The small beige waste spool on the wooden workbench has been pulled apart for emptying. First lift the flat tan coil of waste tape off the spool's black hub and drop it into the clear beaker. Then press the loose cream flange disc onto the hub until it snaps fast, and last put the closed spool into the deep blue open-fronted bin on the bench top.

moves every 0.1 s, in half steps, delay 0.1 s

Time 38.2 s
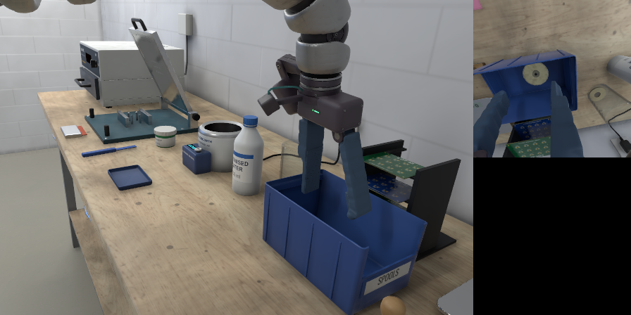C522 R538570401509599513448493585099e476482373

R496428499e505488495
R500446502e512494490
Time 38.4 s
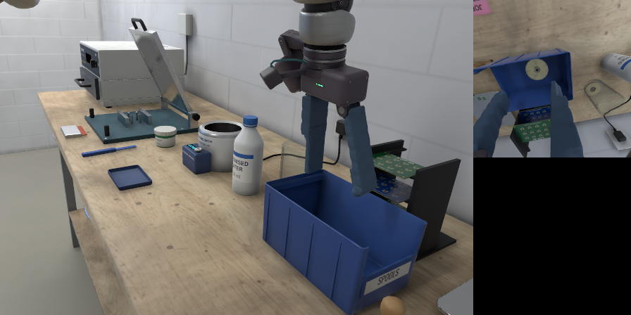C522 R538561401509599513448494585099e476478372

R496468499e514502491
Re509510496
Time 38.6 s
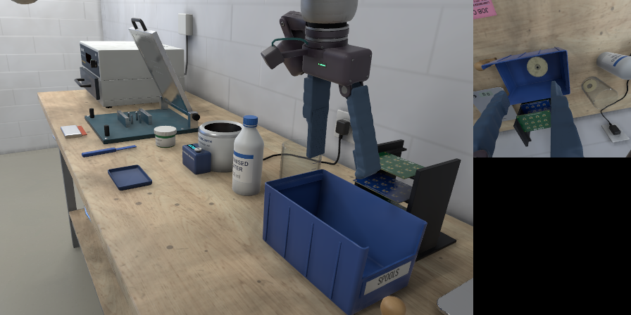C522 R538556401509599513448494585099e476477372

R498496500
hold
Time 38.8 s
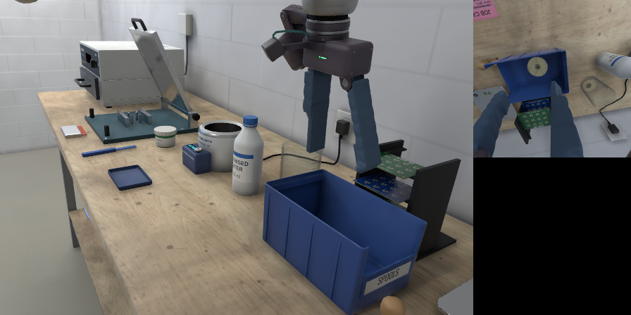C522 R538555401508599513448494585099e477477371

hold
hold
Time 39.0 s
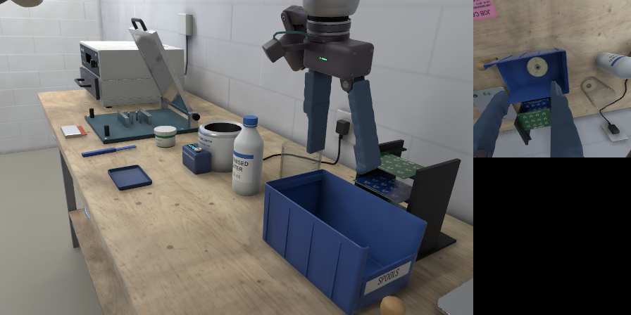C522 R538555401508599513448493585099e477477371

hold
hold
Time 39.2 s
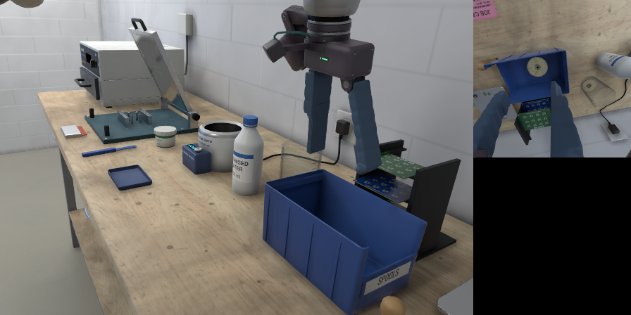C522 R538555401508599513448493585099e477477371

hold
hold
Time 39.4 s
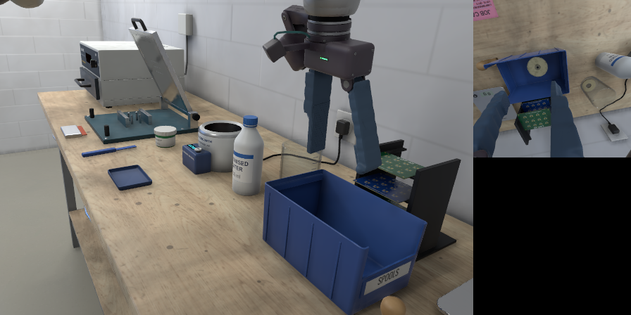C522 R538555401508599513448493585099e477477371

hold
hold
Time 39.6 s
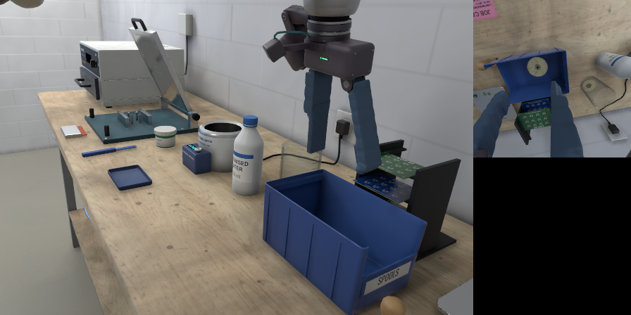C522 R538555401508599513448493585099e477477371

hold
hold
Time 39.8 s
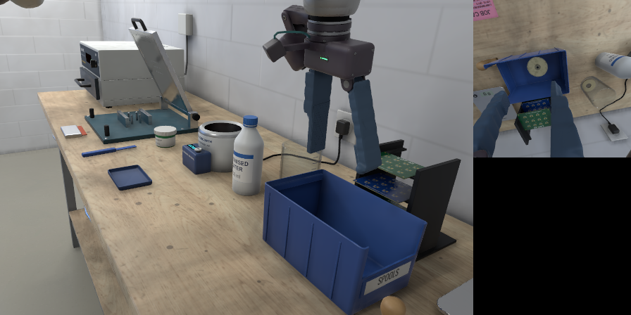C522 R538555401508599513448493585099e477477371

done
